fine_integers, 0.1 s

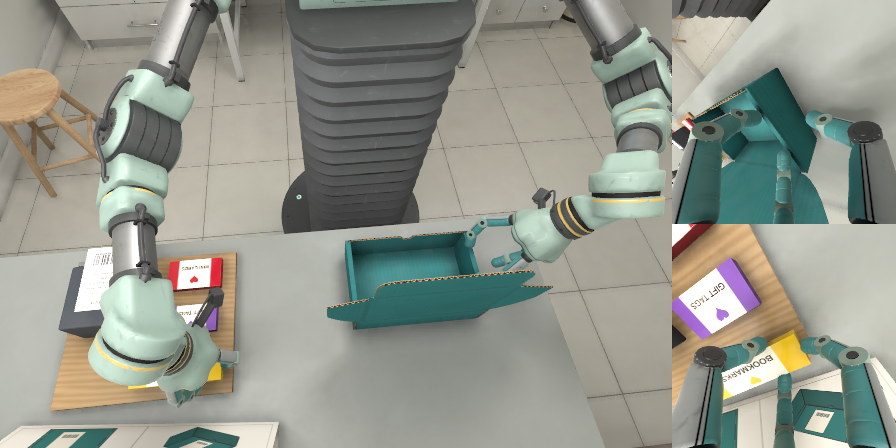R 614 -338 47, 0 0 -100, 86 51 0, 46, tips 0 -31 147, 25 15 146, -28 17 147. L 485 160 77, 0 -48 -88, 0 88 -48, 58, tips 0 37 146, 32 -19 147, -32 -18 146. Base. Camera 708 -139 697, -46 5 -89, 10 100 1
61361,-33848,4699,-15583,-27259,-33,4589,0,-3064,14671,2536,1469,14577,-2804,1719,14678,48481,15978,7657,-58,30421,-7787,5778,0,3673,14639,3213,-1859,14667,-3186,-1845,14648,0,0,0

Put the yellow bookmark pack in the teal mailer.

61455,-33797,7331,-15584,-27253,-33,3089,0,-1578,14178,1171,681,14009,-1020,433,13980,48489,16047,7130,-94,30456,-7565,5661,0,3676,14633,3113,-1459,14567,-3355,-1609,14710,0,-9,-5
